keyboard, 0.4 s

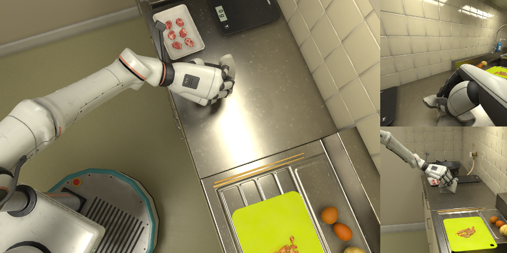R 91 777 360, 47 76 45, 84 -22 -50, 4, tips 21 48 177, 31 71 178, 5 75 180, -18 74 171, -39 73 155. Camera 873, -1 97 23, 100 1 0

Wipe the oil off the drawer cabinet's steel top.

> a45 f29 w8 q5 x4
